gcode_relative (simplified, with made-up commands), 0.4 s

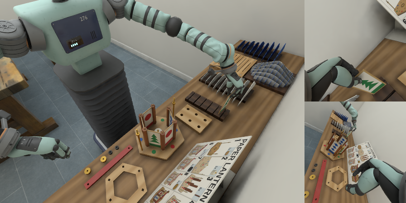R 460 -318 291, 0 0 -100, 64 77 0, 16, tips 13 20 104, 13 60 105, 5 36 62. L 665 358 162, 0 0 -100, -100 -2 0, 0, tips 13 -34 105, 19 -44 106, 4 -46 105. Base. Camera 785 -234 689, -51 44 -74, 70 71 -7

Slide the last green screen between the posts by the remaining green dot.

T2 G91 G1 X-15.7 Y-7.3 Z22.1 A0.0 B0.1 C-2.0 S0.3
